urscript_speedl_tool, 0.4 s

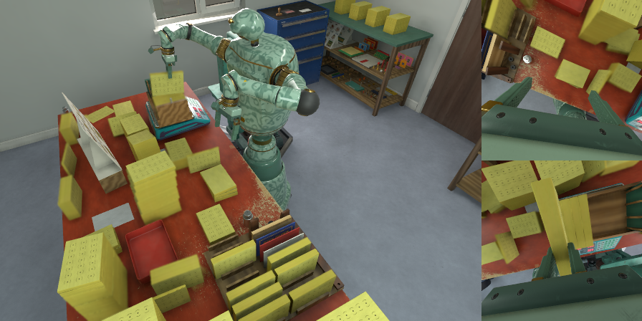R -428 742 1514, -14 99 -5, -41 -1 91, 24. L -95 743 988, -20 97 -15, -61 0 79, 110. Base. Camera 1156, -3 68 73, 100 4 0

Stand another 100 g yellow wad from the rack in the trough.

speedl(in_tool([0.001, 0.143, 0.019, 0.00, 0.00, 0.00]), a=5) # right
rq_move(205) # right
speedl(in_tool([0.000, 0.000, 0.000, 0.00, 0.00, 0.00]), a=5) # left
rq_move(0) # left
set_base([0.000, 0.000, 0.000])
